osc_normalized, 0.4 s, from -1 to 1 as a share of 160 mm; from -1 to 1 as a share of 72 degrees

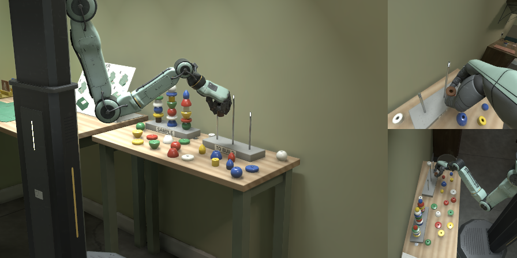R 513 -339 188, 41 15 -90, 35 -94 1, 12, tips 19 34 149, 21 77 150, 8 54 75, -13 52 68. Camera -1238 -1545 738, 76 59 -28, 61 -79 0

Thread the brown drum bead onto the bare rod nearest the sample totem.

[0.215, 0.270, 0.171, -0.002, 0.000, -0.011, 1.00, 0.000, 0.000, 0.000, 0.000, 0.000, 0.000, 0.000, 0.000, 0.000, 0.000, 0.000, 0.000]
